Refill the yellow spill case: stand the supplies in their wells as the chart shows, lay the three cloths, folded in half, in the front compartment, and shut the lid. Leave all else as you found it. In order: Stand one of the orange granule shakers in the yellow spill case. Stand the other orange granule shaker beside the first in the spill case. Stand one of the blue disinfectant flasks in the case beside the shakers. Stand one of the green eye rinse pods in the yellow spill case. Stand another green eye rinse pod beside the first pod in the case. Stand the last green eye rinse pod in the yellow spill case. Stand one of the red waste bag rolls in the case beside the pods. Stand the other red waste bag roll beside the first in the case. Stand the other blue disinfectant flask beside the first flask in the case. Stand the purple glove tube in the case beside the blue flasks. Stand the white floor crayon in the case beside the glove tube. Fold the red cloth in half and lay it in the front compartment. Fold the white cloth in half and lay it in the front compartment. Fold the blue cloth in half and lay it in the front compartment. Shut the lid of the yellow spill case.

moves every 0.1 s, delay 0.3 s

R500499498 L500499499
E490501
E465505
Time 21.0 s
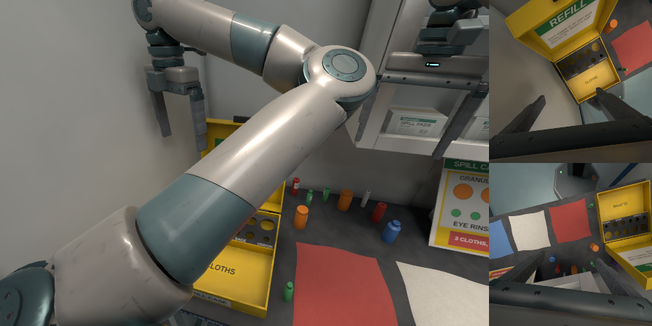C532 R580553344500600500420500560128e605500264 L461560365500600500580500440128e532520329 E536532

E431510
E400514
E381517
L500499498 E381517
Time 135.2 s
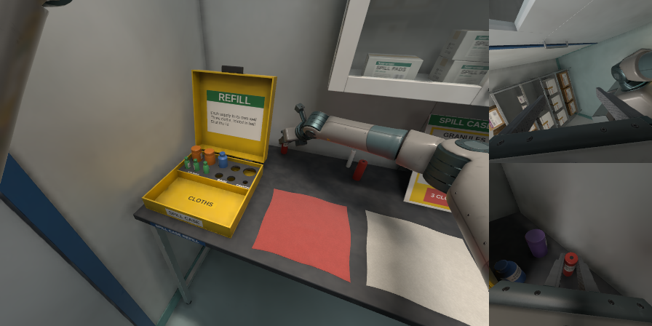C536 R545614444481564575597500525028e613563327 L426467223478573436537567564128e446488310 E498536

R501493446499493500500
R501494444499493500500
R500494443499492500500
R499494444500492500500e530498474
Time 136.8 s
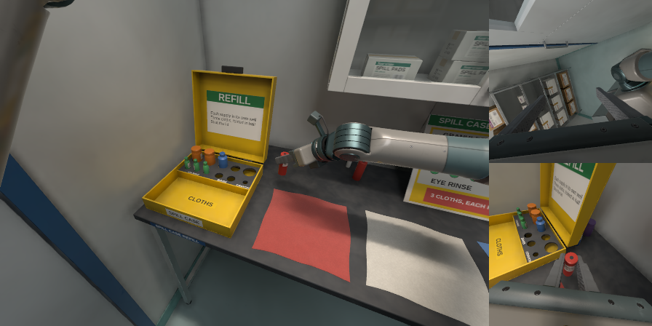C536 R529600387457564564583500556028e635555310 L426466223478573436537567564128e446488310 E498536

R447497504500494500500e460494532
R446498510500495500500
R445499512500495500500
R446499513500495500500
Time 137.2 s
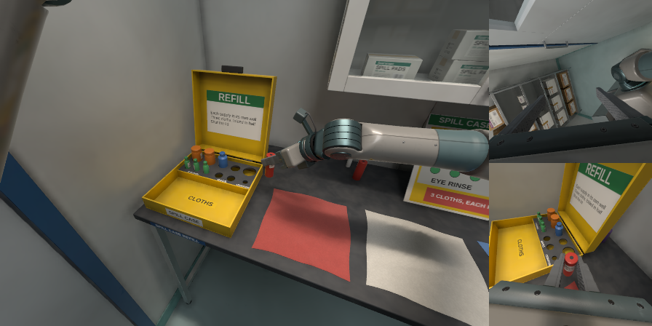C536 R517597382452564560578500562028e630554315 L426466223478573436537567564128e446488310 E498536

R446500513501495500500e452501528
R446501514501496500500e452501526
R447503516e452501524
R450505517
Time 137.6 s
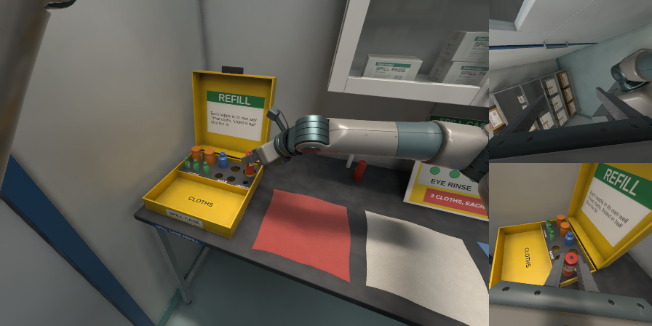C536 R500598386449564557575500567028e616553325 L426467223478573436537567564128e446488310 E498536

R457509516
R465512513
R476516509
R485517505
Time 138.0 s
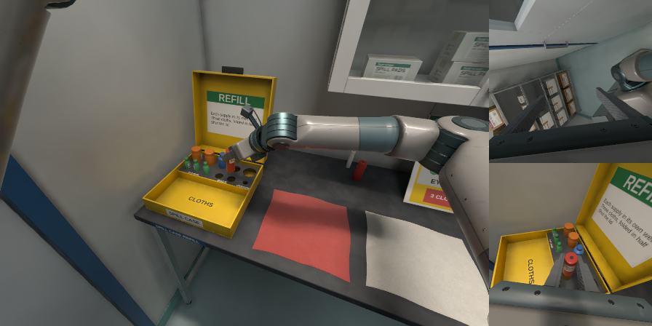C536 R484599391447564556572500569028e602554333 L426467223478573436537567564128e446488310 E498536

R492517502
R497514500
R499509500
hold
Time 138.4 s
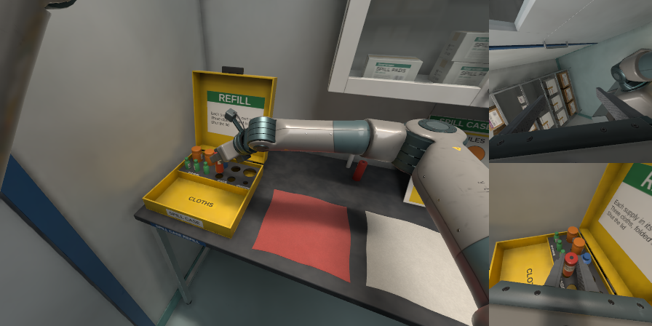C536 R474605395447564556572500569028e592559337 L426467223478573436537567564128e446488310 E498536

hold
hold
hold
hold
